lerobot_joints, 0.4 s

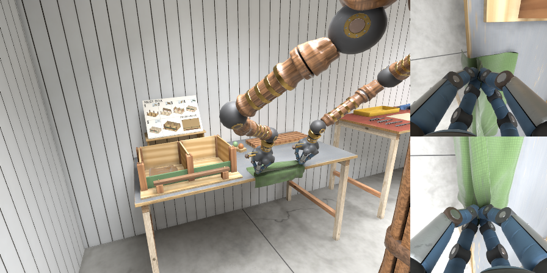R joints 34 70 -128 87 35 -48 134, 720 -162 53, 42 -1 -91, 63 -72 30, 2, tips 0 -10 181, 8 1 179, 1 11 184, -10 -3 184. L joints 42 58 -116 88 30 -56 -63, 717 155 55, 42 0 -91, 65 70 30, 0, tips 0 11 182, 12 0 182, 0 -6 182, -14 3 175. Torso joints 534. Base. Camera -406 814 683, 92 -27 -30, -30 -95 -7
{"right_j1.pos": 33.8, "right_j2.pos": 69.7, "right_j3.pos": -128.2, "right_j4.pos": 86.7, "right_j5.pos": 34.7, "right_j6.pos": -48.3, "right_j7.pos": 134.5, "right_grip.pos": 1, "right_thumb_x.pos": 0.0, "right_thumb_y.pos": -10.5, "right_thumb_z.pos": 181.4, "right_index_x.pos": 7.9, "right_index_y.pos": 1.4, "right_index_z.pos": 179.1, "right_middle_x.pos": 1.1, "right_middle_y.pos": 11.1, "right_middle_z.pos": 184.2, "right_ring_x.pos": -10.3, "right_ring_y.pos": -3.4, "right_ring_z.pos": 183.7, "left_j1.pos": 42.1, "left_j2.pos": 57.7, "left_j3.pos": -115.9, "left_j4.pos": 87.5, "left_j5.pos": 29.5, "left_j6.pos": -56.5, "left_j7.pos": -62.8, "left_grip.pos": 0, "left_thumb_x.pos": 0.0, "left_thumb_y.pos": 11.2, "left_thumb_z.pos": 181.9, "left_index_x.pos": 11.7, "left_index_y.pos": -0.3, "left_index_z.pos": 182.5, "left_middle_x.pos": -0.4, "left_middle_y.pos": -5.6, "left_middle_z.pos": 181.9, "left_ring_x.pos": -14.4, "left_ring_y.pos": 2.8, "left_ring_z.pos": 174.8, "t1.pos": 533.9, "forward.pos": 0.0, "left.pos": 0.0, "turn_left.pos": 0.0}

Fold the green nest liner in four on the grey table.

{"right_j1.pos": 36.2, "right_j2.pos": 66.0, "right_j3.pos": -127.0, "right_j4.pos": 87.2, "right_j5.pos": 31.3, "right_j6.pos": -50.3, "right_j7.pos": 132.9, "right_grip.pos": 0, "right_thumb_x.pos": 0.0, "right_thumb_y.pos": 26.8, "right_thumb_z.pos": 153.1, "right_index_x.pos": -36.6, "right_index_y.pos": 0.1, "right_index_z.pos": 140.1, "right_middle_x.pos": 0.0, "right_middle_y.pos": -46.3, "right_middle_z.pos": 139.1, "right_ring_x.pos": 47.0, "right_ring_y.pos": -0.2, "right_ring_z.pos": 138.7, "left_j1.pos": 43.3, "left_j2.pos": 56.2, "left_j3.pos": -117.5, "left_j4.pos": 88.0, "left_j5.pos": 27.1, "left_j6.pos": -56.3, "left_j7.pos": -61.6, "left_grip.pos": 0, "left_thumb_x.pos": 0.0, "left_thumb_y.pos": -27.4, "left_thumb_z.pos": 153.0, "left_index_x.pos": -40.0, "left_index_y.pos": 0.2, "left_index_z.pos": 138.8, "left_middle_x.pos": 0.0, "left_middle_y.pos": 45.7, "left_middle_z.pos": 140.3, "left_ring_x.pos": 19.1, "left_ring_y.pos": 0.1, "left_ring_z.pos": 148.4, "t1.pos": 532.9, "forward.pos": -0.1, "left.pos": 0.1, "turn_left.pos": 0.0}
